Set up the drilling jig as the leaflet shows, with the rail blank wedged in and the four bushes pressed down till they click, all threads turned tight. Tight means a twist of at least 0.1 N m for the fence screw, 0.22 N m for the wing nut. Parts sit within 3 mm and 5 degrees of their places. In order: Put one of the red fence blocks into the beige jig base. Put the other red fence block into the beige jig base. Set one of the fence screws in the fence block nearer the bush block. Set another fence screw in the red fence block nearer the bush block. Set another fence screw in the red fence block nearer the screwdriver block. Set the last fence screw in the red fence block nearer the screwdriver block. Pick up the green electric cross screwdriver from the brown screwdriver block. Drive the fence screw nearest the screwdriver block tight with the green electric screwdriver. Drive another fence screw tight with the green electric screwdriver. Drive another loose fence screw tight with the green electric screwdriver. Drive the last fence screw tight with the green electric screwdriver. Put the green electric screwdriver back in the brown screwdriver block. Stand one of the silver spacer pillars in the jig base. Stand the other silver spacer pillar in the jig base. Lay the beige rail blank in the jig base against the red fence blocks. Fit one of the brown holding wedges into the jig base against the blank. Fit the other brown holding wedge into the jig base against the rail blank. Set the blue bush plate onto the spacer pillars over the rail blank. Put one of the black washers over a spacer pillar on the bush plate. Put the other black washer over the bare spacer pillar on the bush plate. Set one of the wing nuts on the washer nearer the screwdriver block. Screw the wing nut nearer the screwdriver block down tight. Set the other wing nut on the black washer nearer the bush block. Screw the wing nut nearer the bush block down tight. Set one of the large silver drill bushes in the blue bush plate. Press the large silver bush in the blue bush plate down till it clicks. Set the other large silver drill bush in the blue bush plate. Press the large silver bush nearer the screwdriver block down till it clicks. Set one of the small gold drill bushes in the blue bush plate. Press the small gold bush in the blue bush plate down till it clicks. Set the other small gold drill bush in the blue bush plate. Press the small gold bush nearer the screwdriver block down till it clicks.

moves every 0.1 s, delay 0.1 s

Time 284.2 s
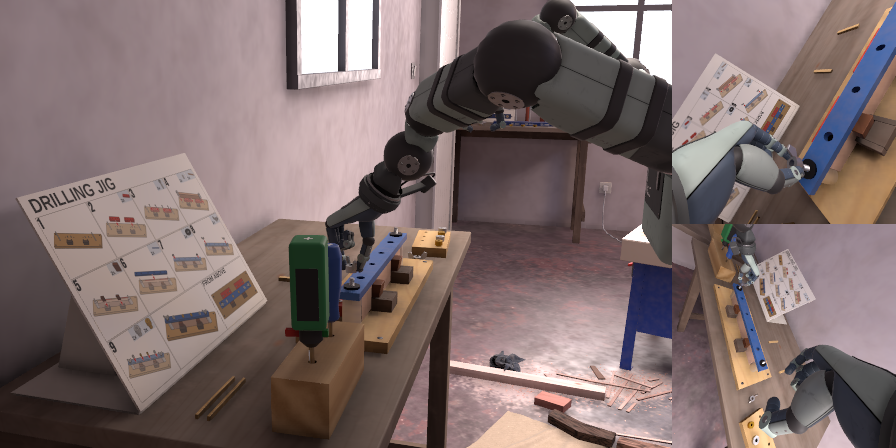C513 R574534601500600499403500475023t514515590i514564591m505537562r491534555e653509624 L509576514500600500588500452006t514474604i513449606m505462552r491464547e551500442

hold
L501499499
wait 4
L501499498
hold
L500499498
hold
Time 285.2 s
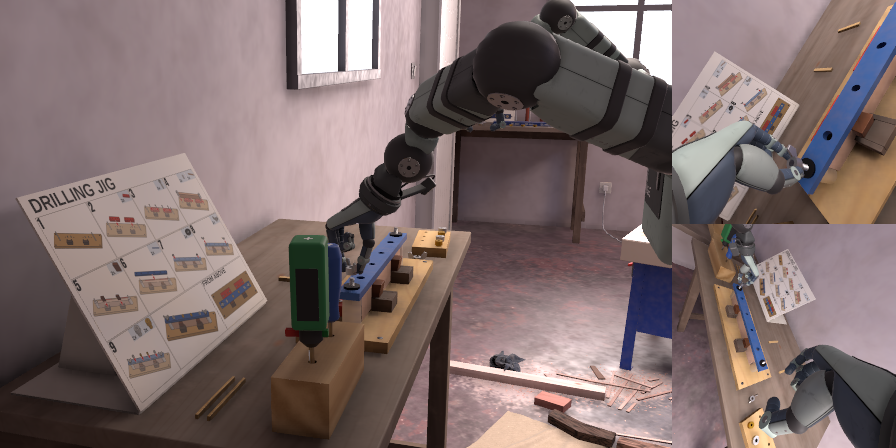C513 R574534601500600499403500475023t514515590i514564591m505537562r491534555e653509624 L509577514500600500588500452006t514474604i513449606m505462552r491464547e551500442

hold
hold
L502500499501500502500
L503502499501500503500t500488496i503514495
L502503498
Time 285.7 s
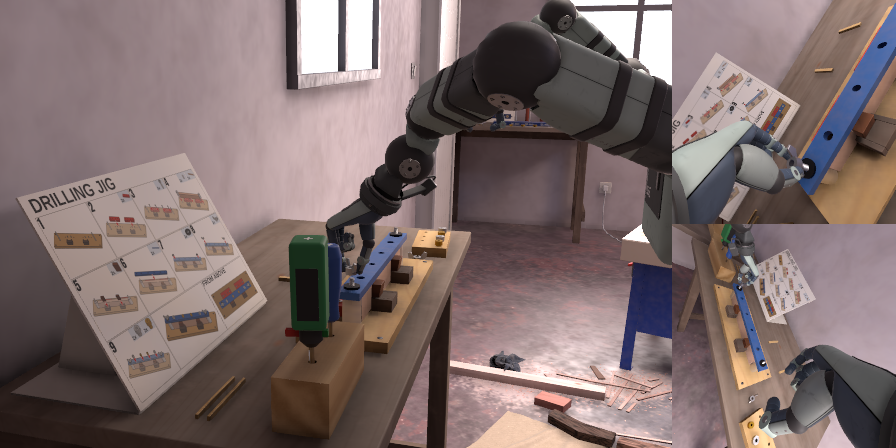C513 R574534601500600499403500475023t514515590i514564591m505537562r491534555e653509624 L509577514499600501588501452006t514474604i513449606m505462552r491464547e551500442

L501504498500500501500
L501505499
L501505499
L501504499
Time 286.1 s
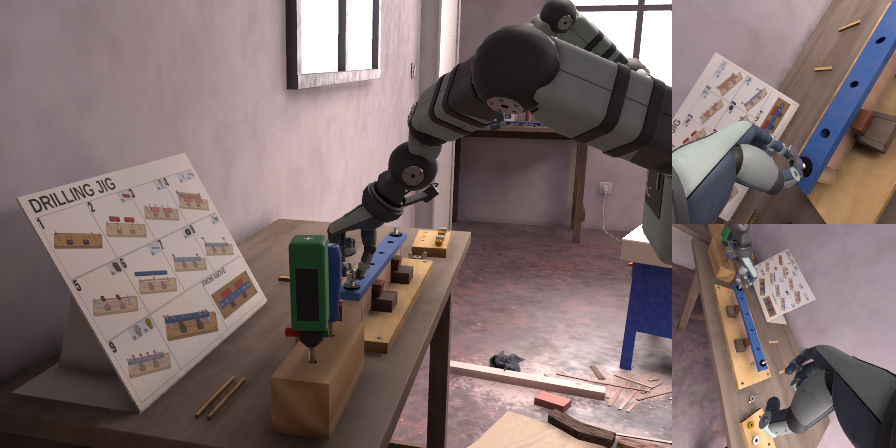C513 R574534601500600499403500475023t514515590i514564591m505537562r491534555e653509624 L509579514497600501588503453006t512474604i515450606m505462552r491464547e551501442

L501504499
hold
L501501498
hold
hold
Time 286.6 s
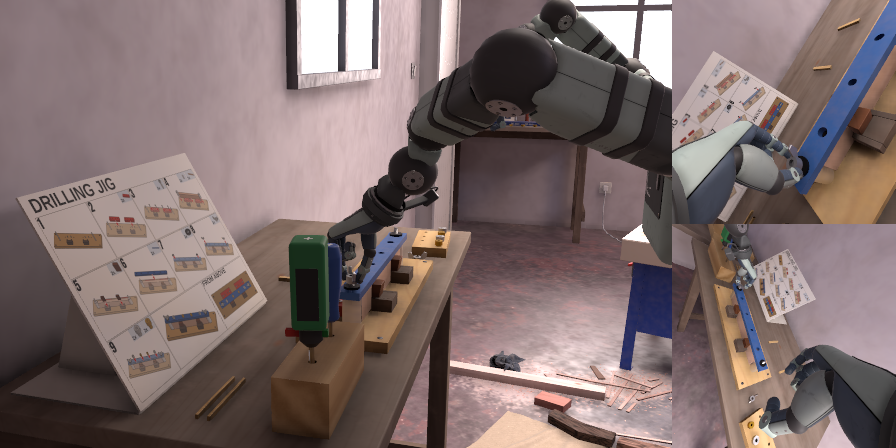C513 R574534601500600499403500475023t514515590i514564591m505537562r491534555e653509624 L509580514497600501588503453006t512474604i515450606m505462552r491464547e550502442

Lt502490497i500511496
Lt501496499i500504499
Lt500501500i501500500
Li501500500
Lt500501500i500499500
Lt500501500
Lt500503500i500498500
Lt500506500i500493499m500501502r500501502
